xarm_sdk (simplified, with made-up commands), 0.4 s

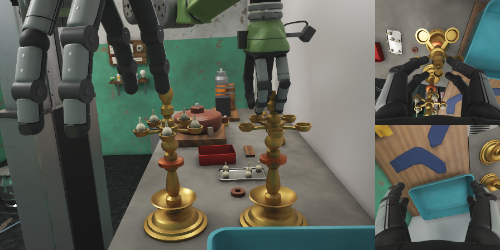R 386 -513 342, 0 0 -100, 0 100 0, 126, tips 18 -74 147, 18 74 147, -18 74 147, -18 -74 147. L 480 -133 252, 0 0 -100, 38 -92 0, 33, tips 19 25 146, 18 -25 146, -18 -25 146, -18 25 146. Base. Camera 540 -766 391, -31 91 -27, 95 31 -6
right.set_servo_cartesian([385.5, -513.2, 341.9, -179.9, 0.0, 180.0])
right.set_gripper_position(850)
right.move_thumb(18.5, -73.8, 146.7)
right.move_index(18.4, 73.7, 146.7)
right.move_middle(-18.4, 73.7, 146.7)
right.move_ring(-18.4, -73.7, 146.7)
left.set_servo_cartesian([480.5, -132.9, 252.1, -180.0, -0.1, 22.5])
left.set_gripper_position(225)
left.move_thumb(18.5, 24.7, 146.3)
left.move_index(18.4, -24.7, 146.2)
left.move_middle(-18.4, -25.0, 146.3)
left.move_ring(-18.4, 25.0, 146.1)
base.move(0.0, 0.0, 0.0)

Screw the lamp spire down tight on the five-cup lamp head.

right.set_servo_cartesian([385.5, -513.0, 341.9, -179.9, 0.0, 180.0])
left.set_servo_cartesian([485.0, -138.7, 252.1, -180.1, 0.0, 48.3])
left.set_gripper_position(219)
left.move_thumb(18.5, 23.6, 146.3)
left.move_index(18.4, -23.6, 146.2)
left.move_middle(-18.4, -23.9, 146.4)
left.move_ring(-18.4, 23.9, 146.1)
base.move(0.1, 0.0, 0.0)
